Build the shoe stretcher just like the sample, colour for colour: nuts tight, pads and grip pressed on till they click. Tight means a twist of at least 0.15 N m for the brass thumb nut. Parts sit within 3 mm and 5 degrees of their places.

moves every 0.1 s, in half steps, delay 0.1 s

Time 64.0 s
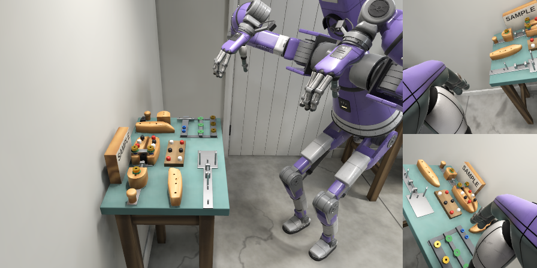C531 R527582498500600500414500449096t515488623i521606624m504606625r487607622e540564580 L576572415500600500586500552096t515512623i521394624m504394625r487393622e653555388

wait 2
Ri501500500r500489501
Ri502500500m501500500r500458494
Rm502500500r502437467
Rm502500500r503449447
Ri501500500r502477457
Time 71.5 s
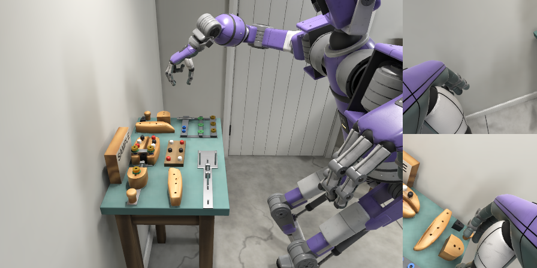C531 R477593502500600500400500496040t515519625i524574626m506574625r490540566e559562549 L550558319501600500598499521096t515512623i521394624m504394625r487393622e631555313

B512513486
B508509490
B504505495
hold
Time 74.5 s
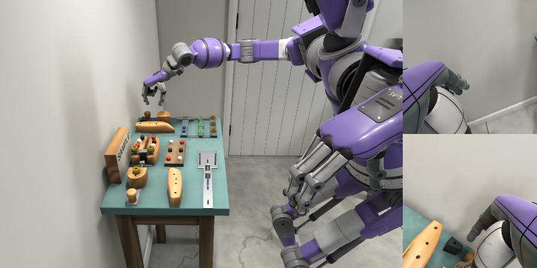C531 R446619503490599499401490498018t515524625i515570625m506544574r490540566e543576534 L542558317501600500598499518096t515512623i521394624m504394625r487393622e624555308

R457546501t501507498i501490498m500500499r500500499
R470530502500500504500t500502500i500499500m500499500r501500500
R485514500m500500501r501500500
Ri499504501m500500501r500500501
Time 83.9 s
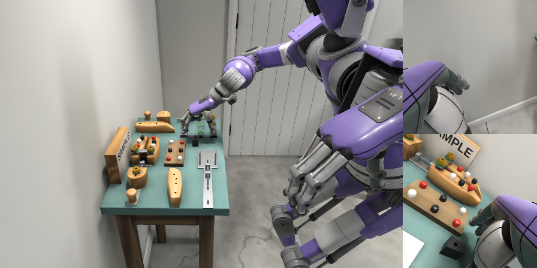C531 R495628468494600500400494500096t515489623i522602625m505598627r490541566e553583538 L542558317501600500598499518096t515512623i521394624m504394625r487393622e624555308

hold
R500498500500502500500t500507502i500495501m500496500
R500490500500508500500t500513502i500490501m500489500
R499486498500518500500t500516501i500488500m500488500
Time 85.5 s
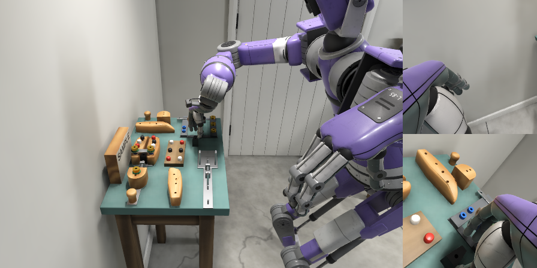C531 R494628467499600495474505596041t515519624i524575625m506575625r490541565e523569513 L542558317501600500598499518096t515512623i521394624m504394625r487393622e624555308

R497502499498540496500t500499500i500500501m500500501r500500501e484472478
R497500499498526496500t500499500e490478487
R499500498499512498500t500499500
Ri500500499m500500499
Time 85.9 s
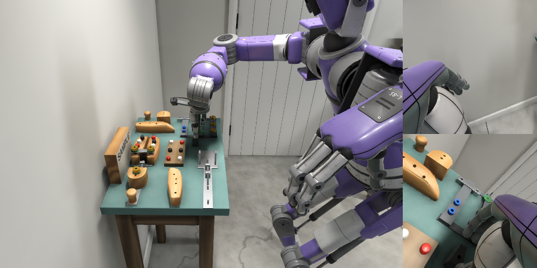C531 R493628466500600494501506600041t515519624i524575626m506574626r490541566e521564510 L542558317501600500598499518096t515512623i521394624m504394625r487393622e624555308

hold
hold
R500502500
R500506500e499496498
R497508499498502501500e497488497
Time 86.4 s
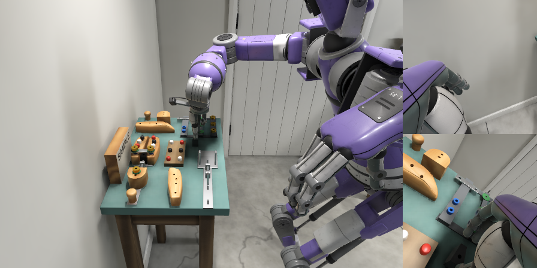C531 R493628466500600494501506600041t515519624i524574625m506574625r490541566e521564510 L542558317501600500598499518096t515512623i521394624m504394625r487393622e624555308

R497510499e496488495
R499510498e496490495
R500510500e498494496
R500510500e498494494
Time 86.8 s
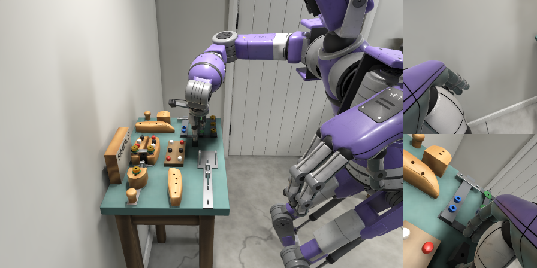C531 R493630466500600493502507600041t515519624i524574625m506574625r490541566e520562509 L542558317501600500598499518096t515512623i521394624m504394625r487393622e624555308

R500510500e498492494
R500510500e495488493
R500510500e495488493
R500508500e498494494
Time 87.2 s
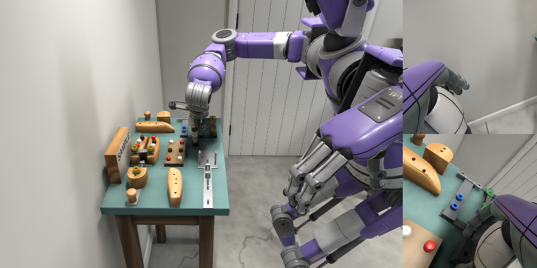C531 R493633466500600493502507600041t515519624i524574625m506574625r490541566e519560508 L542558317501600500598499518096t515512623i521394624m504394625r487393622e624555308

Re498496496
hold
hold
hold
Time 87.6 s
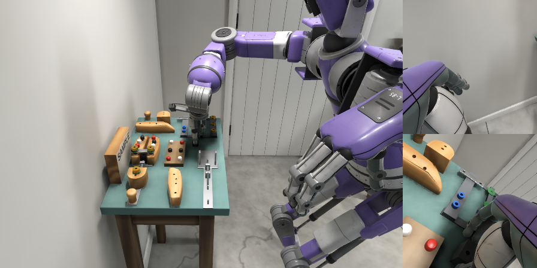C531 R493633466500600493502507600041t515519624i524574625m506574625r490541566e519559508 L542558317501600500598499518096t515512623i521394624m504394625r487393622e624555308

Rt500504500i500497500m500497500
Rt500505500i500496500m500496500
Rm500496500
Rt500504500i500496500m500496500
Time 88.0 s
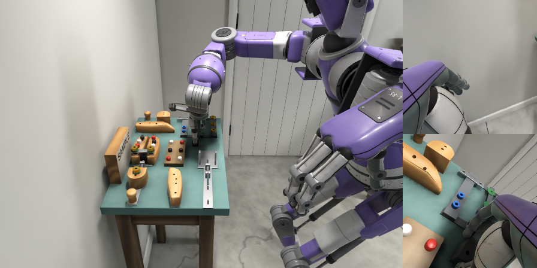C531 R493633466500600493502507600034t515522624i524571625m506571625r490541566e519559508 L542558317501600500598499518096t515512623i521394624m504394625r487393622e624555308

Rt500504500i500496500m500496500
Rm500496500
Rt500499500i500499500m500501500
Rt500506499i499499500m500498500r500500499
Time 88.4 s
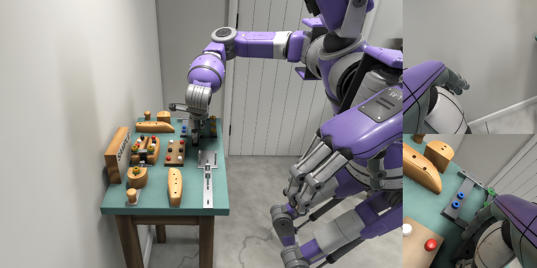C531 R493633466500600493502507600029t515524625i524568625m506568625r490541566e519559508 L542558317501600500598499518096t515512623i521394624m504394625r487393622e624555308

Rt501514497i499495499m500495498r500500497
Rt502521494i499492498m500491497
R501498497i499491498r500500497
R503488492i499489498m500490497r500500497e496484491
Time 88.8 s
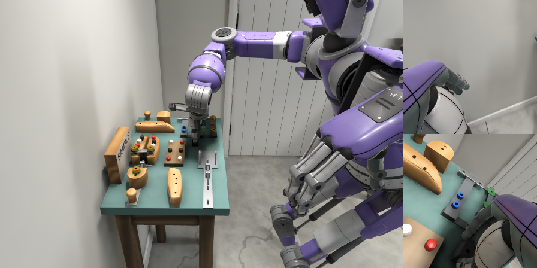C531 R493633466500600493502507600026t515527624i524568625m506568625r490541563e519559507 L542558317501600500598499518096t515512623i521394624m504394625r487393622e624555308

R507480480i498489497m500489496e489464474
R516476454502500499500r500500497e481456454
R525478431504500498500r500501497e475452426
R530476416e477462414
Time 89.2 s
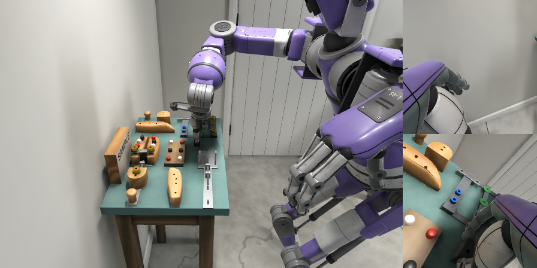C531 R496629457500600494502506600026t515527624i524568625m507567625r490541559e516551498 L542558317501600500598499518096t515512623i521394624m504394625r487393622e624555308

R531474409504498500500m499491497r500501497
R533478413
R526484428502500499500
R517498452502500499500r500501499
